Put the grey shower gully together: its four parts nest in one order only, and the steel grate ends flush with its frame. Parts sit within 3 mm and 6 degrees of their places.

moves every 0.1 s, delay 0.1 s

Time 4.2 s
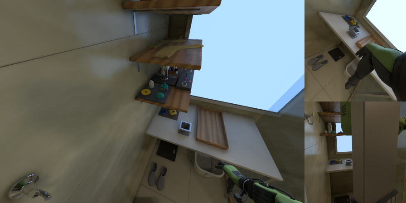C540 R598673291500600500501500600096t515488623i521606624m504606625r487607622e624574220

hold
Rm500498500
Ri498500500m500481499r500489501
Ri496500500m500456485r500458494
Ri495500500m502444462r502436467
Rm502457456r503448447
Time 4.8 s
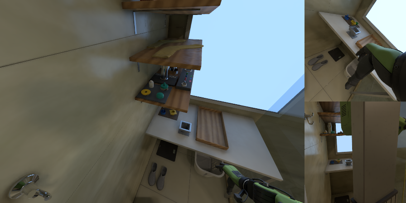C540 R598673291500600500501500600093t515488623i519606624m504585623r487592623e624574219

Ri498500500m502481468r502476456
Rr501496478
Rm500499494r500499493
Rt500501500i499499500m500500495r500500495
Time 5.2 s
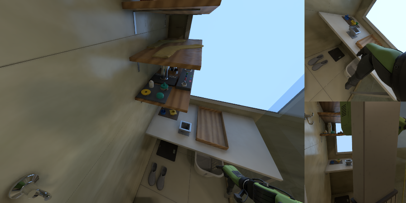C540 R598673291500600500501500600072t515488623i516605624m506544579r490540571e624574220

R495500500502499500500t500509501i499491501
R488500501504497499500t500513501i500489501
R479498503507496498500t500515501i500485501
R470497506509494497500t500513500i500487500
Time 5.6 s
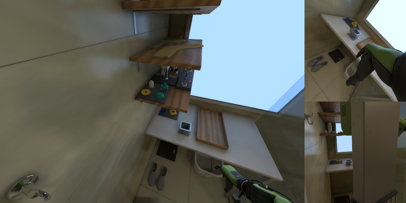C540 R594673291501600504498496600057t515498624i515595625m506544574r490540566e622578216

R463494510511493497500t500513500i500487500
R460491514513493496500t500514500i500488500
R459487519513493495500t500513500i500488500
R459483522514494495500t500511500i500488500
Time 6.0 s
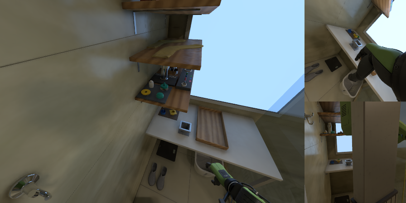C540 R581671296504598518489482598036t515512624i515581625m506544574r490540566e611596203

R460480523513495495500t500508500i500495500
R463477524513495494500t500501500i500496500
R465473524513496494500t500502500i500498500
R467470524513497494500t500503499i500495499r500500499
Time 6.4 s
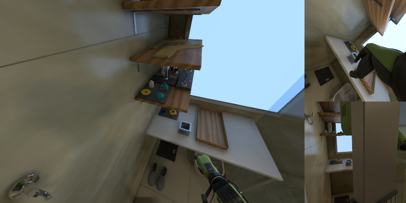C540 R563661308511591540479463590021t515522624i515571625m506543574r490540566e591617198

R470468523512497493500t501516496i502484496m500500497r500500497
R473466522512498493500t500505499i500495499m501500500r500500499
R475465521512499493500t501512497i501488497m500500498r500500498
R478464519511500494500t499492502i498509502m500500502r500500502
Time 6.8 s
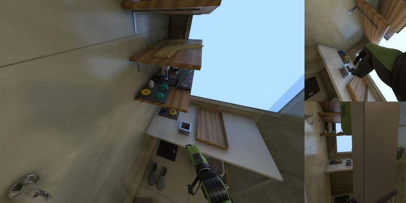C540 R553649317517583554472452583005t516532622i516560623m506543572r490540564e568631200

R483468515509500495500i499508502
R489476510507500496500
R494486506504500497500
R498494502502500499500
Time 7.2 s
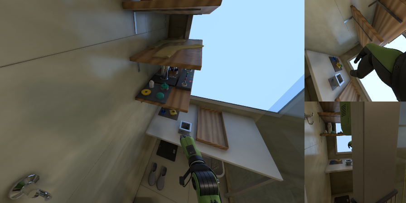C540 R545634324524572565468443576016t515525624i515568625m506543574r490540566e550637206

hold
hold
hold
R500502500
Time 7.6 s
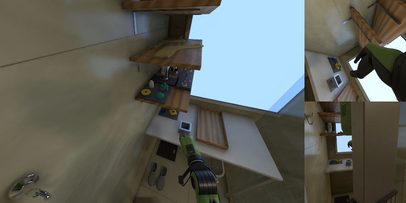C540 R544634324524572565468442575017t515524624i515569625m506543574r490540566e547638207

R500506500e501506500
R500512500e501513501
R500518500e501519501
R500522500e500521499
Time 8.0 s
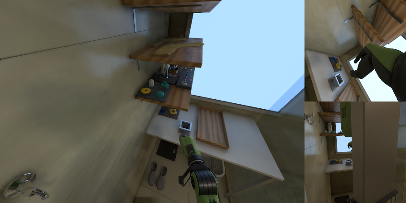C540 R545634324524572565468442575017t515524624i515569625m506543574r490540566e548637207

R500527500e500521498
R500526500e500521499
R500522500e500521500
R500520500e500521500
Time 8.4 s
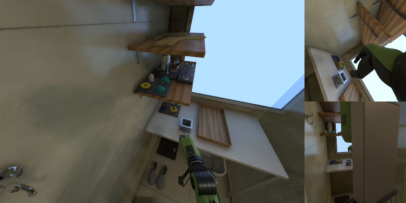C540 R545635324524572565468442575017t515524624i515569625m506543574r490540566e548636206

R500521500e500521500
R500522500e500521500
R500520500e500521500
R500520500e500521500
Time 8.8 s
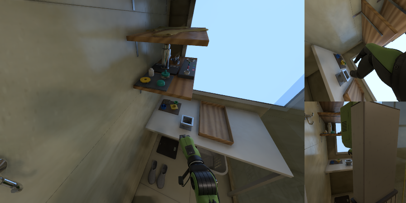C540 R545635324524572565468442575017t515524624i515569625m506543574r490540566e548636206

R500520500e500521500
R500521500e500521500
R500521500e500521500
R500521500e500521500
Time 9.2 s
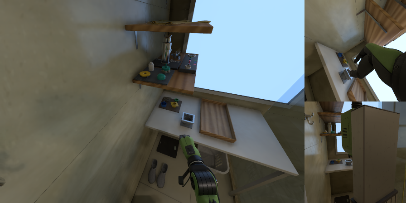C540 R545635324524572565468442575017t515524624i515569625m506543574r490540566e548636206

R500520500e500521500
R500520500e500521500
R500518500e500522501
R500513500e500521503
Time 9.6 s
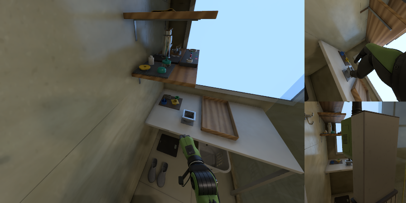C540 R545635324524572565468442575017t515524624i515569625m506543574r490540566e548636206

R500507500e500513503
R500502500
hold
hold
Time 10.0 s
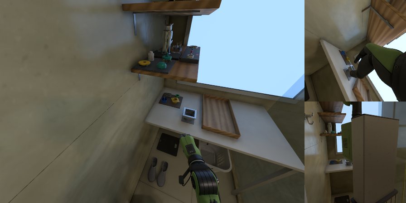C540 R545633324524572565468442575017t515524624i515569625m506543574r490540566e548638207

hold
hold
B500500498
B500500492
B500500484
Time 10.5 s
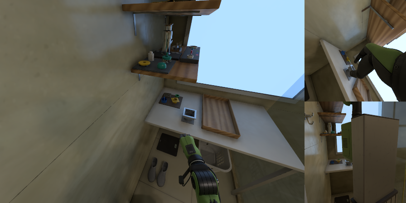C540 R545633324524572565468442575017t515524624i515569625m506543574r490540566e548638207

B500500475
B500500467
B500500459
B500500452
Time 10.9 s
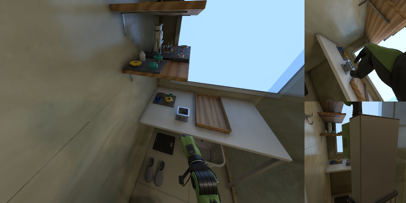C540 R545633324524572565468442575017t515524624i515569625m506543574r490540566e548638207

B500500446
B500500440
B500500434
B500500429
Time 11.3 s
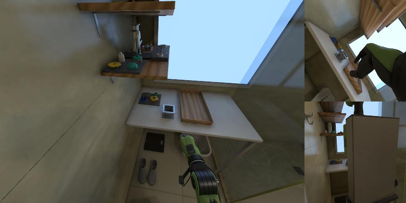C540 R545633324524572565468442575017t515524624i515569625m506543574r490540566e548638208

R501500500 B500500425
B500500421
B500500418
B500500416
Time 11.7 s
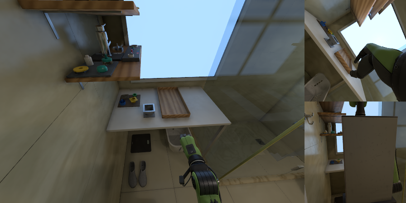C540 R545633324524572565468442575017t515524624i515569625m506543574r490540566e549638208

B500500415
B500500414
B500500414
B500500415
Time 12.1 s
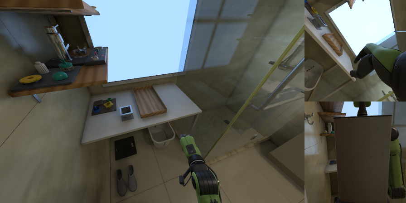C540 R545633324524572565468442575017t515524624i515569625m506543574r490540566e549638207

B500500417
B500500421
B500500424
R499500500 B500500428
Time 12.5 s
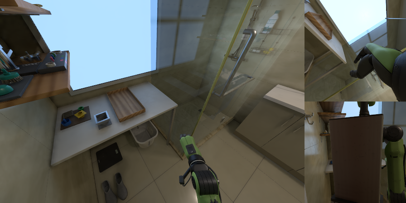C540 R545633324524572565468442575017t515524624i515569625m506543574r490540566e549638207

B500500433
B500500439
B500500445
B500500452
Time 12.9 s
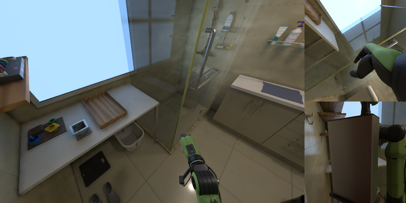C540 R545633324524572565468442575017t515524624i515569625m506543574r490540566e549638208

B500500459
B500500466
R499500500 B500500474
B500500483
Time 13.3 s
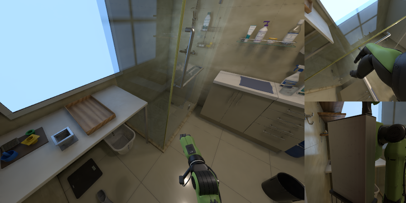C540 R545633324524572565468442575017t515524624i515569625m506543574r490540566e549638207

B500500491
B502500498
B508500505
R499500501 B516500511
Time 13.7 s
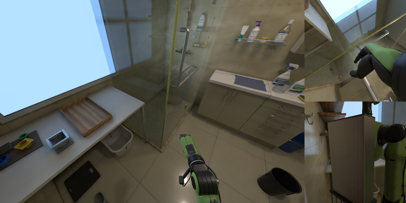C540 R545633324524572566468442575017t515524624i515569625m506543574r490540566e548638207

B525500516
B534501521
B542501526
B549501529
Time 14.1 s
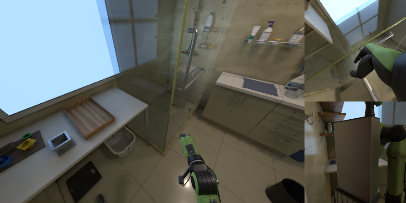C540 R544633325524572566468442575017t515524624i515569625m506543574r490540566e548638207

B555502532
B560502537
B564502539
B568503540
